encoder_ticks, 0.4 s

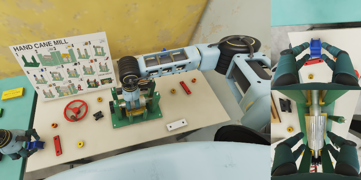R joints 74 31 -95 115 -109 84 87, 361 -53 122, 0 0 -100, -100 1 0, 59, tips 19 -38 131, 19 37 131, -19 38 131, -19 -37 131. L joints 81 98 -119 123 -111 59 27, 288 406 56, -1 0 -100, 100 -7 -1, 29, tips 18 21 131, 19 -24 131, -19 -24 131, -19 23 131. Torso joints 768. Base. Camera 118 -14 651, 48 -12 -87, -23 -97 0
2890,2398,965,3357,812,3003,3032,59,19,-38,131,19,37,131,-19,38,131,-19,-37,131,2974,3164,699,3445,784,2719,2350,29,18,21,131,19,-24,131,-19,-24,131,-19,23,131,768,0,0,2048

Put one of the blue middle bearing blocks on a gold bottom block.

2995,2412,1087,3410,976,3125,3047,59,19,-38,131,19,38,131,-19,38,131,-19,-38,131,2973,3164,698,3444,783,2716,2351,11,18,13,129,19,-14,128,-19,-13,128,-19,12,128,767,0,0,2048
